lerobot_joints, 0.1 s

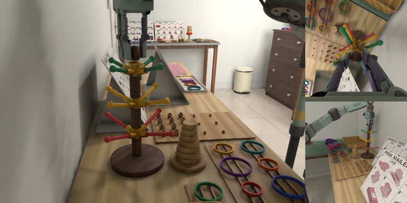R joints 1 118 90 50 68 107 -135, 769 -296 311, 1 0 -100, 99 -15 1, 34. Torso joints 613. Base. Camera 1105 224 399, -57 -75 -34, -80 60 0
{"j1.pos": 0.9, "j2.pos": 118.5, "j3.pos": 90.4, "j4.pos": 49.7, "j5.pos": 67.6, "j6.pos": 107.4, "j7.pos": -135.3, "grip.pos": 28, "t1.pos": 612.7, "forward.pos": 0.0, "left.pos": 0.0, "turn_left.pos": 0.0}

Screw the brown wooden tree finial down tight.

{"j1.pos": 0.9, "j2.pos": 118.5, "j3.pos": 90.4, "j4.pos": 49.7, "j5.pos": 67.6, "j6.pos": 107.4, "j7.pos": -135.2, "grip.pos": 0, "t1.pos": 612.7, "forward.pos": 0.0, "left.pos": 0.0, "turn_left.pos": 0.0}
